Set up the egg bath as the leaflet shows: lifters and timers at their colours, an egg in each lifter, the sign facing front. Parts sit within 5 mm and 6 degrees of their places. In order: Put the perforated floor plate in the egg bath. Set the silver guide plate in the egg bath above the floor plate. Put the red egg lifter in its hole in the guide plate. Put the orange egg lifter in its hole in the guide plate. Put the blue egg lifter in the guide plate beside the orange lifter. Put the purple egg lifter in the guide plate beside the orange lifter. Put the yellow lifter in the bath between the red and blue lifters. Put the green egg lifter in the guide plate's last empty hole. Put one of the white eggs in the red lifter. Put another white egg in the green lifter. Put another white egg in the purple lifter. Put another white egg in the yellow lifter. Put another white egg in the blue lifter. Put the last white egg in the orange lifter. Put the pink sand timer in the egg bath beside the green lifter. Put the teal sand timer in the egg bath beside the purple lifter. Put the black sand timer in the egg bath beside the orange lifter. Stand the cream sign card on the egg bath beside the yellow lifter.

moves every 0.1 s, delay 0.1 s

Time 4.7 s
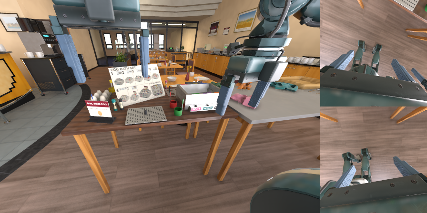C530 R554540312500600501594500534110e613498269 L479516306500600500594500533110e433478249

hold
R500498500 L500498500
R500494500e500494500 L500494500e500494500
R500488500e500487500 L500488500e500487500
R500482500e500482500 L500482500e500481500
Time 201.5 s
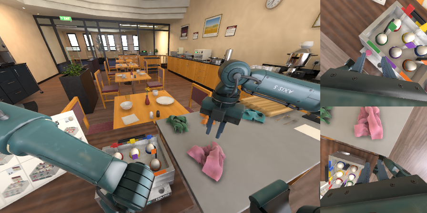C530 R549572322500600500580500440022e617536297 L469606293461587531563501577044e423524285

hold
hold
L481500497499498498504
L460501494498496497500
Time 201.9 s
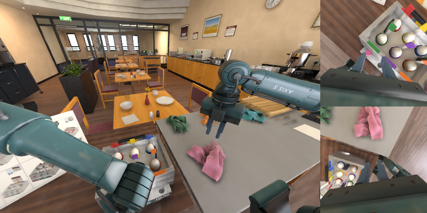C530 R549572322499600500580500440022e617536297 L468606293462587531563500577044e423524285

L444502492497495496500
L437502490496494495500
L434501489496493495500
L433501489496493495500
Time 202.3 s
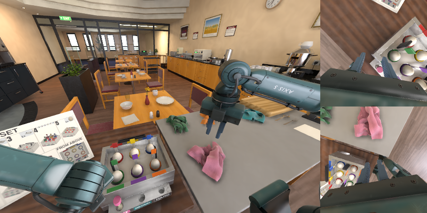C530 R549572322499600500580500440022e617536296 L444606289465591524557500582048e399524272

L432502489496493494500e446507423
L433503490497493494500
L435503490497493495500e466528421
L434503490497493495500e477536424
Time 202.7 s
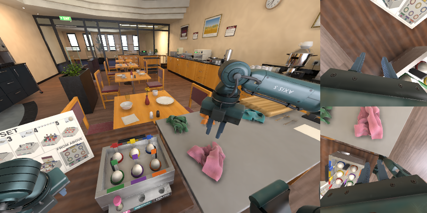C530 R549572322499600500580500440022e617536297 L415607285472595516548499588048e375527240

L432503489496493495500
L432503489497493495500
L435503490497494495500
L434504490497494494500
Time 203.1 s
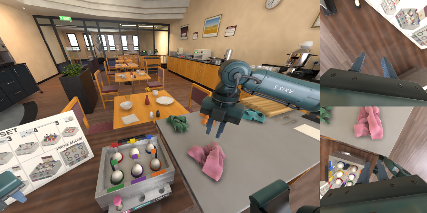C530 R549571322499600500580500440022e617536297 L387609280479597509539500592048e369539210

L434506490497493494500
L435506490498493494500
L435506491498494494500
L435508491498494494500
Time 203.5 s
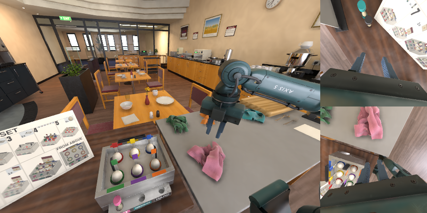C530 R549571322499600500580500440022e617536297 L358611276489599504530500595048e370544200

L436510492499494495500e498495517
L438513491499494495500e496497525
L447518493499494495500
L458522495499495496500
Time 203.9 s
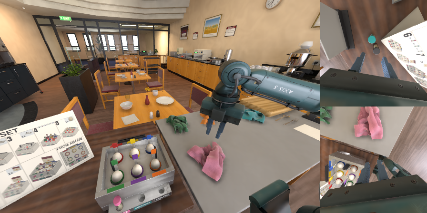C530 R549572322499600500580500440022e617536297 L331616272498600501521500598048e369543207

L476514499
L493505501
hold
L501500501
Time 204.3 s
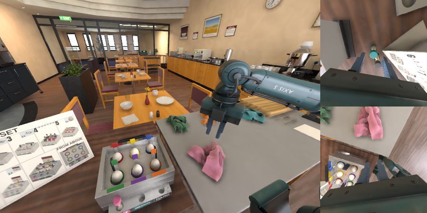C530 R549572322500600500580500440022e617536297 L323621271500600500518500598048e369544216

L500503501
L501513501
L502523501
L502525501
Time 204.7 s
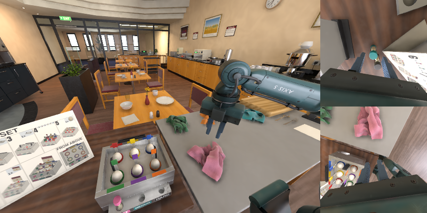C530 R549572322499600500580500440022e617536297 L323625271500600500518500598048e368545216

L501521501500500500469
L500512501
L500504500
hold
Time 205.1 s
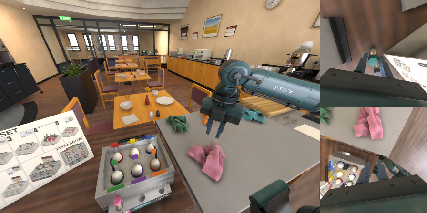C530 R549572322500600500580500440022e617536297 L323632271500600500518500598029e369548219

L500500500
hold
L500498500500500500492
L500484496
L500468492
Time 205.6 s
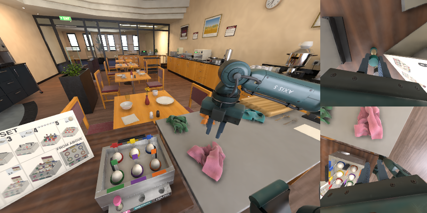C530 R549572322500600500580500440022e617536297 L323632271500600500518500598024e369548219

L505453486500502500500
L514447484499503500500
L533456489499506500500
L551468498499510499500
